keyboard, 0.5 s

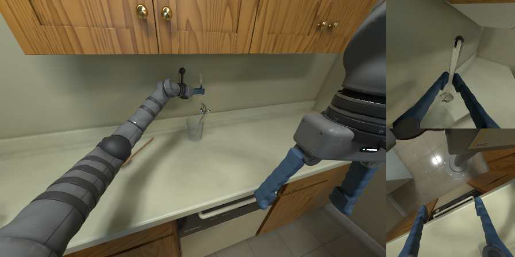R 195 232 133, 0 100 0, -100 0 6, 124. L 47 206 778, 67 22 71, 73 2 -69, 11. Camera 536, 0 52 86, 100 0 0

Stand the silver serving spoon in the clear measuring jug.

L> a15 f17 s7 k6 q4 j4 x11
